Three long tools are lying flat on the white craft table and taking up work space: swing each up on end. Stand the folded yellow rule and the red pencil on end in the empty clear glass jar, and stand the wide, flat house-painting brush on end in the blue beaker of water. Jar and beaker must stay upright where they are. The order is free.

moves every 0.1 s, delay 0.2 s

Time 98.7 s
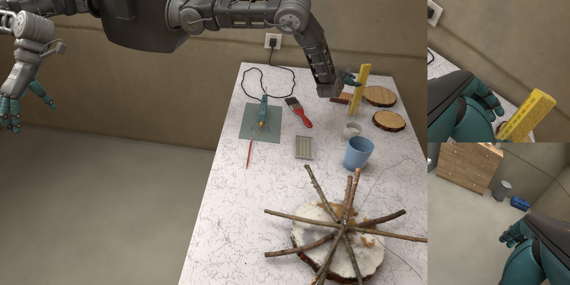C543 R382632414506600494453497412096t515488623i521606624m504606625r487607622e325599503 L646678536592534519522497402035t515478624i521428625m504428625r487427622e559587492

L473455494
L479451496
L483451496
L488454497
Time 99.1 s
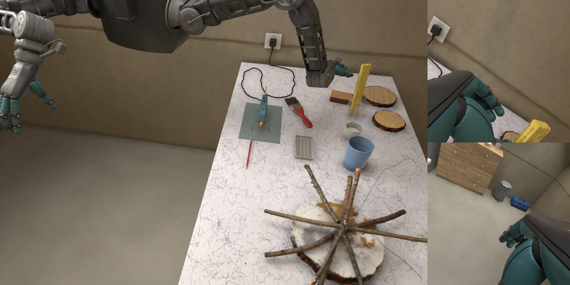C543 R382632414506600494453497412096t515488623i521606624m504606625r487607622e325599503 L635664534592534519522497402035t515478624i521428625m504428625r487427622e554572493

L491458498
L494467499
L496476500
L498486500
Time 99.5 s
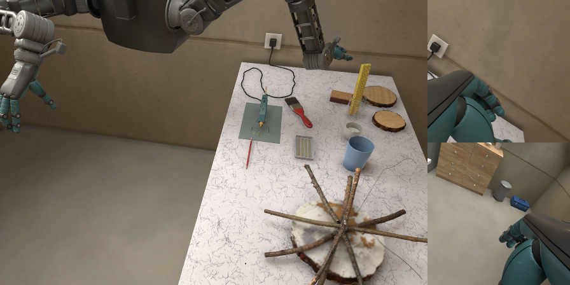C543 R382631414506600494453497412096t515488623i521606624m504606625r487607622e325599503 L629644532592534519522497402035t515478624i521428625m504428625r487427622e541553495

hold
hold
hold
hold
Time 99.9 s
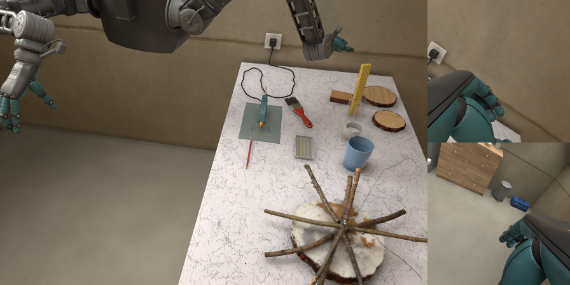C543 R382631414506600494453497412096t515488623i521606624m504606625r487607622e325599503 L628639532592534519522497402035t515478624i521428625m504428625r487427622e539551495

Lt500504501i500495501m500504498r500501499
Lt500514502i498484502m500517487r501514493
Lt500525501i496475500m501527467r501527477
Lt500528498i495474497m502521459r502529458
Lt501519497i497483497m502509467r504515456
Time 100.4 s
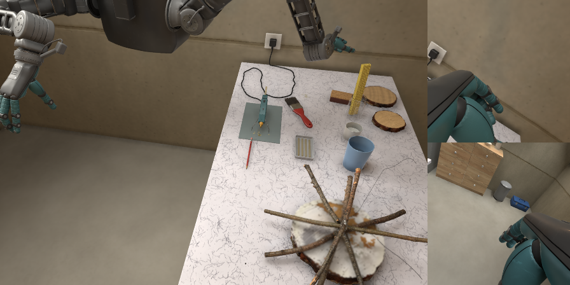C543 R382632414506600494453497412096t515488623i521606624m504606625r487607622e325599503 L628639532592534519522497402049t515493626i519411627m505447608r486444612e539551495

Lm501502486r501503475
Lm500501494r500501491
Lm500500497r500500495
L500501500500501500500t499496501i499505501
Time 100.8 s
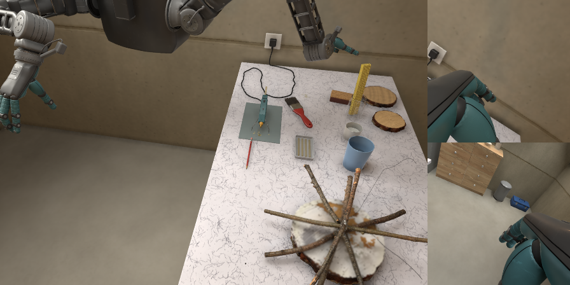C543 R382632414506600494453497412096t515488623i521606624m504606625r487607622e325599503 L628639532592534519522497402070t516511623i516396624m506457577r490459570e539551495

L498505500501502502500t499489501i499512501
L495510499503504505500t500486500i500511500
L492516498505507508500t500488497i500507498
L490520498507509511500t500490492i500509488
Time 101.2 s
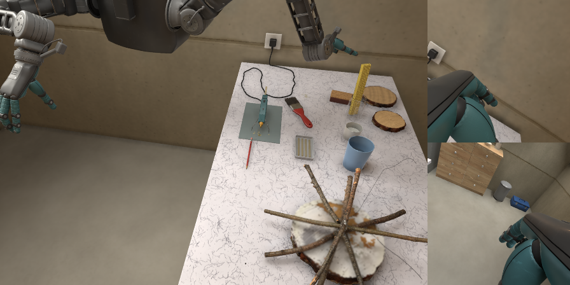C543 R382632414506600494453497412096t515488623i521606624m504606625r487607622e325599503 L627641532591537517519499402053t515501625i515409626m506457574r490459566e539551495

L489522498508511513500t501488485i501512482e504504499
L489522498508512514500t500491486i501510485
L490521498508512514500t500494494i500502498
L491520498509512514500t499493497i500505499m500500499r500500499
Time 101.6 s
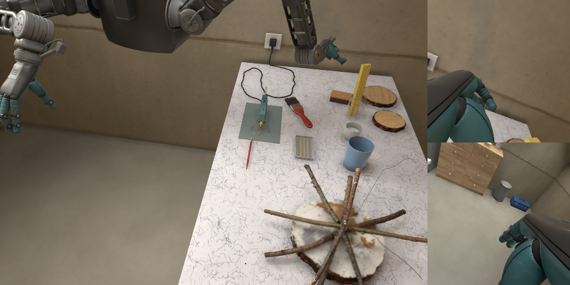C543 R382631414506600494453497412096t515488623i521606624m504606625r487607622e325599503 L623650531586550509504511401031t516485610i516423609m506457574r490459566e541553494

L491520498509512514500t500498498i500503499m499500500r500501500
L491519498509512514500t501498497i501501497m500500501
L491519499509512514500i500500499m500500501
L492518498509512514500
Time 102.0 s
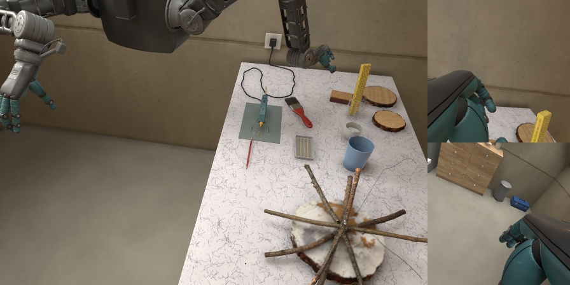C543 R382632414506600494453497412096t515488623i521606624m504606625r487607622e325599503 L619657530578563503487521403025t516481607i516426608m506457574r490460566e541554493

L493518498508512514500
L493517498508512514500
L493517498509512514500
L493517497509512514500
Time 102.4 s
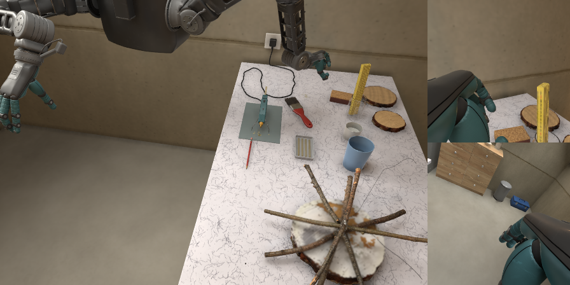C543 R382631414506600494453497412096t515488623i521606624m504606625r487607622e325599503 L616665529564576500466529410024t516480606i516426608m506457575r490460566e542556491

L493518497509512514500
L493518497508512514500
L493518497508512514500
L493517497509512514500
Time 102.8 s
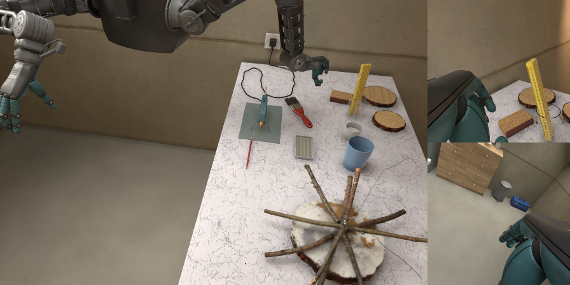C543 R382631414506600494453497412096t515488623i521606624m504606625r487607622e325599503 L612673528549587501446531422024t516480606i516426608m506457575r490460566e543558490

L493518497509512514500
L493519497509512514500
L493520497509512514500
L492519496509512514500
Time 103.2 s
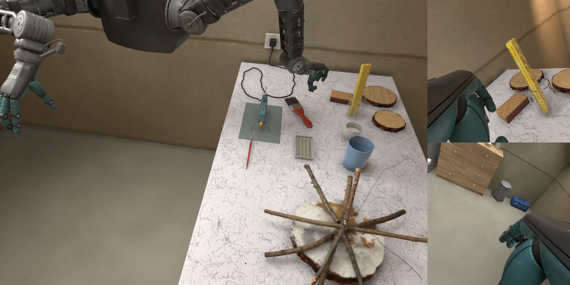C543 R382631414506600494453497412096t515488623i521606624m504606625r487607622e325599503 L608681527529595507426527438024t516480606i516426608m506457575r490460566e545562487

L492520496508512515500
L492521496508511514500
L494523497509512514500
L494525498509512514500
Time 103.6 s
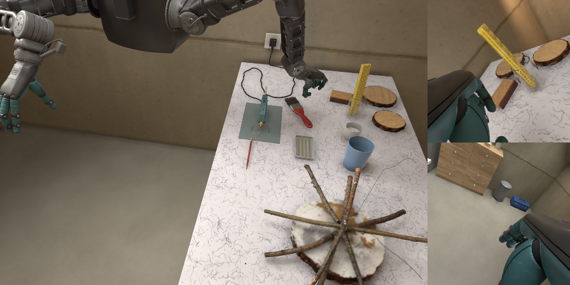C543 R382631414506600494453497412096t515488623i521606624m504606625r487607622e325599503 L605689526514598514414519452024t516480606i516426608m506457575r490460566e546565485

L496527499509512514500
L496530500508511513500
L497533502506509511500
L497534503504506507500
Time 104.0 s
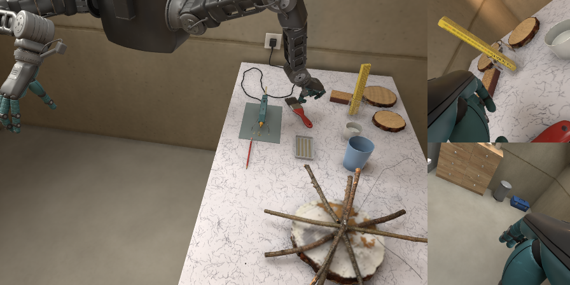C543 R382632414506600494453497412096t515488623i521606624m504606625r487607622e325599503 L602699526498597526405507469024t516480606i516426608m506457575r490460566e548572482

L498530503502503503500
L499522502e507520500
L500512501500500500500e503511499
hold
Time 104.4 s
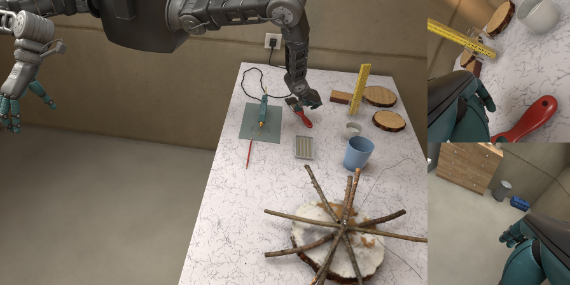C543 R382631414506600494453497412096t515488623i521606624m504606625r487607622e325599503 L601712527492595531403500476024t517480606i516426608m506457575r490460566e553585482

hold
hold
L499501500
L498503500
L497505500
